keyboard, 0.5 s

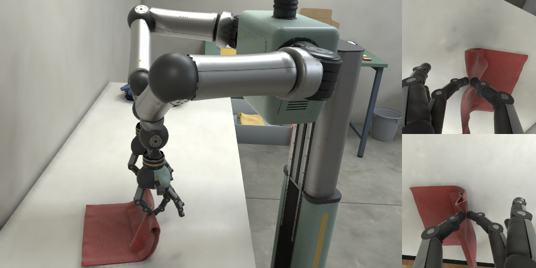R -149 690 1183, 0 100 0, 97 0 22, 1, tips 0 -15 143, 23 87 142, 0 3 146, -23 78 145. L -104 690 987, -1 100 -1, -97 -1 -24, 0, tips 0 12 143, 23 -78 145, 0 -6 145, -23 -87 142. Base. Camera 1625, 2 41 91, 100 -5 0

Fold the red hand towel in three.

R> d49 f45 w12 x1 L> d47 f45 w12 x1
